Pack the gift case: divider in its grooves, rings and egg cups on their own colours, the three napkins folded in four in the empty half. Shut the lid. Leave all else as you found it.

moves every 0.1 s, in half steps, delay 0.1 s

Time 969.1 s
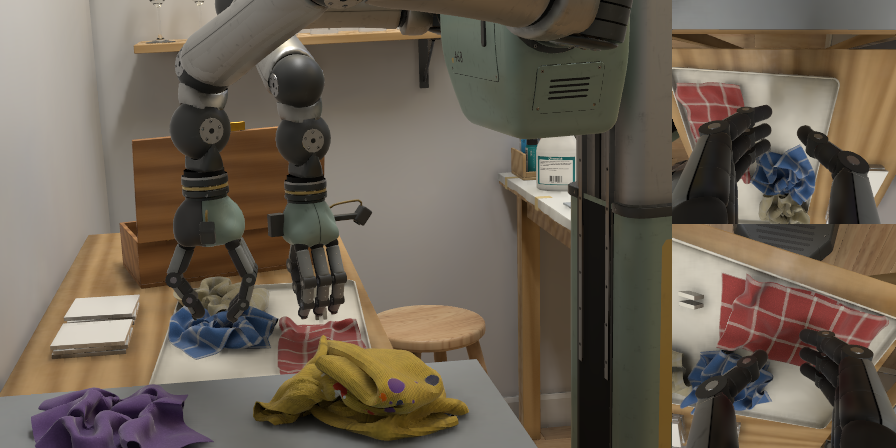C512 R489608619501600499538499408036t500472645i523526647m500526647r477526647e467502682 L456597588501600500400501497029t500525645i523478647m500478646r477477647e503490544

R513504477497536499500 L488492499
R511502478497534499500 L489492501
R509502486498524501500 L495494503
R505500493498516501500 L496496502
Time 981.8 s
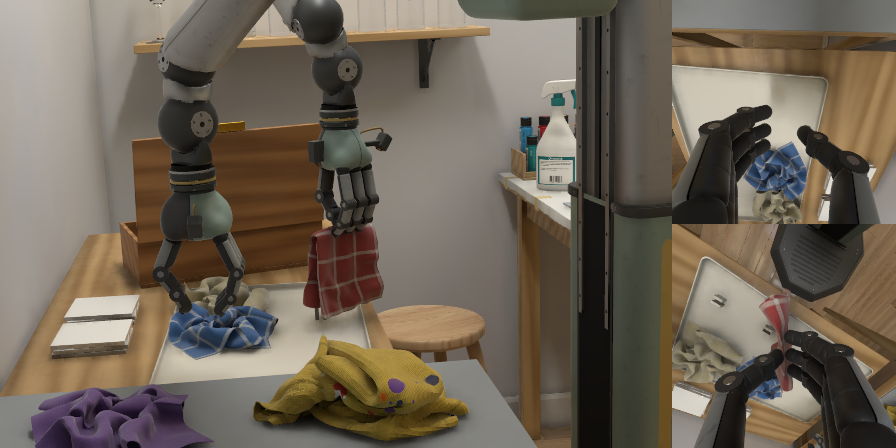C512 R502586652500600500568499427000t500491644i523510646m500509646r477510647e465470699 L452595588500600500400500495029t500525645i523478647m500478646r477477647e498475553

R516502568502466499500e513532588
R517504570502468499500e519530590
R517504570501466502500e525532598
R517506570501466502500e534534602
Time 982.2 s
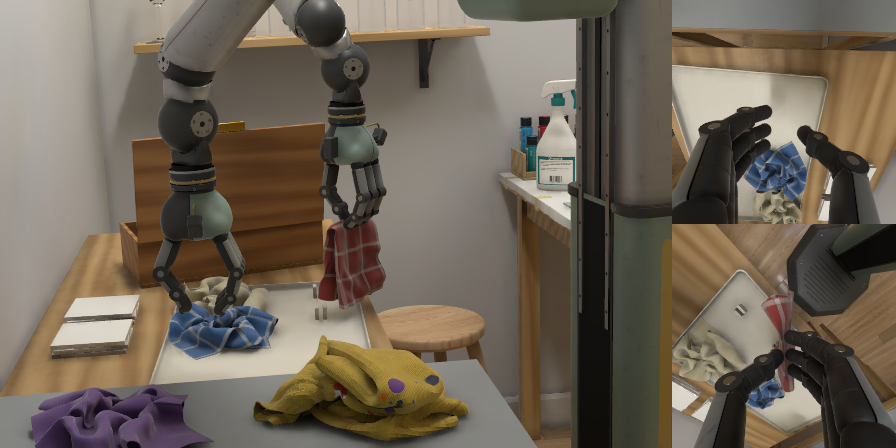C512 R505587666501600500585499447000t500491644i523510646m500509646r477510647e468477718 L452595588500600500400500495029t500525645i523478647m500478646r477477647e498475553

R517506570501468502500e540524599
R516506568500468500500e550520598
R516504568502466499500e552510597
R519504569500466500500e564504593
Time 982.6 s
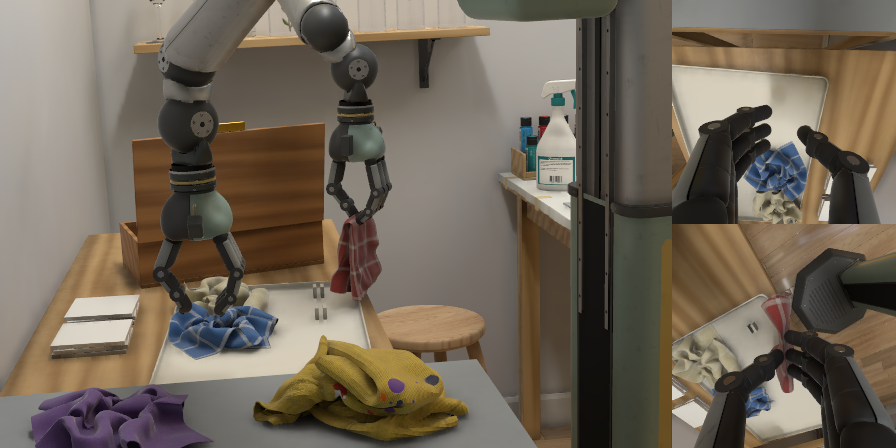C512 R508588681500600500595500469000t500491644i523510646m500509646r477510647e477483740 L452595588500600500400500495029t500525645i523478647m500478646r477477647e498475553

R519506569501466502500e570502596
R517506570501468502500e577494588
R516504568500468500500e587490587
R516504568500468500500e593484580
